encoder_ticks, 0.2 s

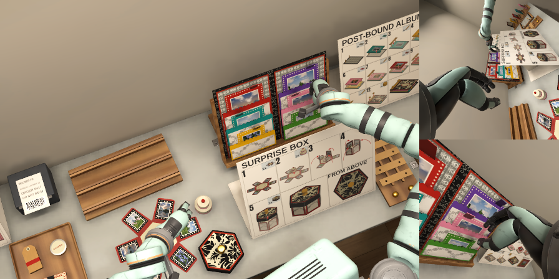R joints 103 75 -94 92 84 -70 93, 640 -336 231, 11 -1 -99, 92 -39 10, 25, tips 12 20 104, 19 57 105, 5 58 105. L joints 60 89 -16 137 109 -65 24, 417 168 350, 43 -9 -90, -43 86 -29, 21, tips 12 -22 104, 20 -56 106, 5 -56 105. Torso joints 211. Base. Camera 11 247 1676, 39 -16 -91, -38 -93 0
3223,2903,981,3096,3006,1251,3111,25,12,20,104,19,57,105,5,58,105,2732,3062,1865,3610,3288,1310,2322,21,12,-22,104,20,-56,106,5,-56,105,211,0,0,2048

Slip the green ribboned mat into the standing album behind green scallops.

3270,2916,993,3137,3058,1180,3139,25,13,21,104,19,57,105,5,58,105,2732,3062,1865,3610,3288,1310,2322,22,12,-23,104,20,-56,106,5,-56,105,211,0,0,2048
